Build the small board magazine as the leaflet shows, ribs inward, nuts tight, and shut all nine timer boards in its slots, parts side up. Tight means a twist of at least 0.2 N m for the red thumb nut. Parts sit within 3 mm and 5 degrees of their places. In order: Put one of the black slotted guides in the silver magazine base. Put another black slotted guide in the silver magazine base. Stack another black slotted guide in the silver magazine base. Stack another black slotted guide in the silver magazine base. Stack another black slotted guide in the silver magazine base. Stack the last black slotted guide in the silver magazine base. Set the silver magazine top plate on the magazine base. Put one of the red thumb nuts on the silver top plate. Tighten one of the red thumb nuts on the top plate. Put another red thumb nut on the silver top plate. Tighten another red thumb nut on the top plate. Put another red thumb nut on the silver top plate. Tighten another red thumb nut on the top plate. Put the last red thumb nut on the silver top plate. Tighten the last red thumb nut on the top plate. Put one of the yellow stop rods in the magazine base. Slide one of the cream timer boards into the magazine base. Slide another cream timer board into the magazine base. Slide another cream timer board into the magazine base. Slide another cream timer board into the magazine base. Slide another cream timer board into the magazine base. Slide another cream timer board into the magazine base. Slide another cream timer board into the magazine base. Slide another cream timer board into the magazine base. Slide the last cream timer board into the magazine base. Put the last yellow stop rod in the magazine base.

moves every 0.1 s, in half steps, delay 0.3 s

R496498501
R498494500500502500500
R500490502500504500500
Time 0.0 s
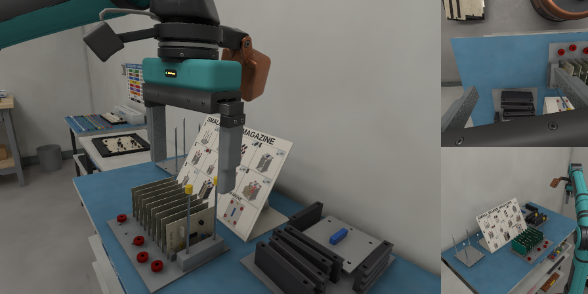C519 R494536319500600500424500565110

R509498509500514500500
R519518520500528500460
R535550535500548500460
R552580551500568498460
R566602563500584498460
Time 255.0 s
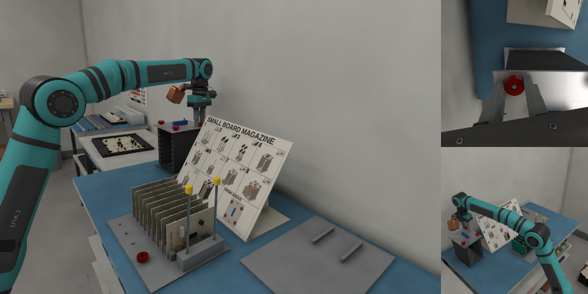C519 R479569514500600500435500424026

hold
hold
R498496498
hold
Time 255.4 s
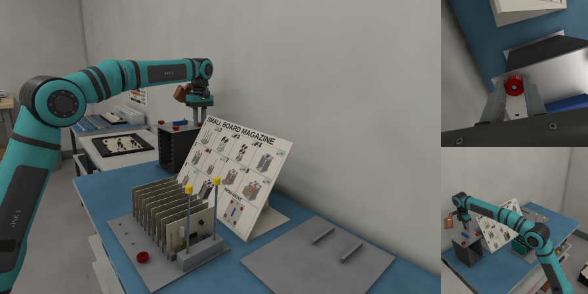C519 R479569514500600500419500441024

R498496498500504500514
R498496498500504500511
hold
R500498498
hold
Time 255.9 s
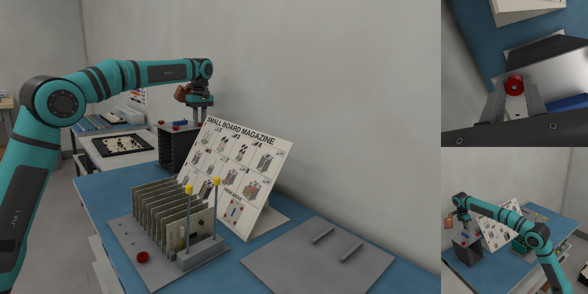C519 R479568514500600500419500442035

hold
R500486498
R498472498
R497462494
R496462486502500500500
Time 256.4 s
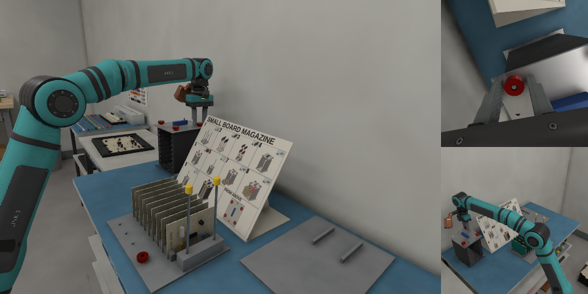C519 R479568514500600500418500443035

R491474465502502500500
R485488439504506499500
R477500406506510501500
R471504379510514501500
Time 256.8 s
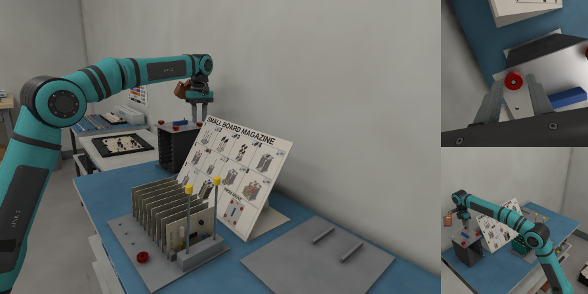C519 R479563513500600500418500443035

R466508359510516501500
R463510352510516501500
R462512350510516501500
R462512350510516501500
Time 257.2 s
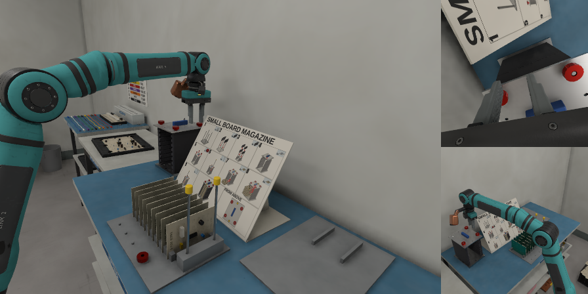C519 R475563498500600504415502448035

R462510350510516503500
R464512350510518503500
R466514349510518503500
R468518349510518503500
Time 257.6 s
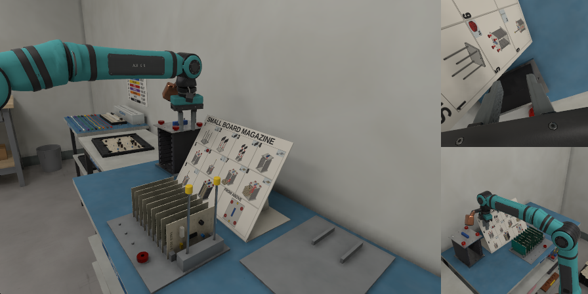C519 R470566473500599510410504456035

R471522351508516503500
R475526350508516503500
R477530352508516503500
R481534351508516503500
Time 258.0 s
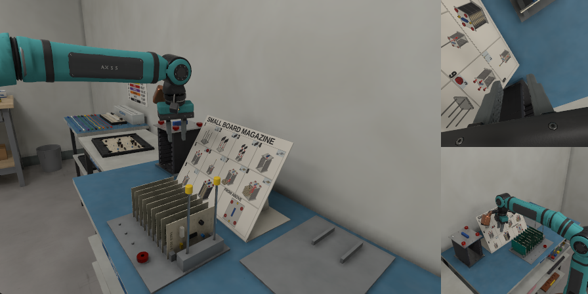C519 R464569448500599517406505466035

R483538351508516503500
R487542352508516503500
R491546354508518503500
R493550353509518505500
